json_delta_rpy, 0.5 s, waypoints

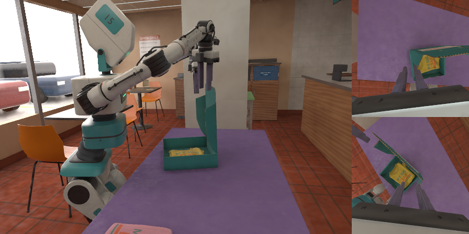R 537 -106 398, 1 16 -99, 55 -82 -12, 39. L 544 189 337, 0 -14 -99, 1 -99 14, 22. Base. Camera 321 -1222 529, 6 97 -23, 100 -8 -4

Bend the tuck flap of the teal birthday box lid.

{"right": {"position": {"x": 7.2, "y": 25.6, "z": 13.4}, "rotation": {"roll": 3.5, "pitch": -4.6, "yaw": 18.4}}, "left": {"position": {"x": 1.0, "y": 10.3, "z": -6.4}, "rotation": {"roll": -2.7, "pitch": -0.2, "yaw": -1.2}, "grip": 0.15}}
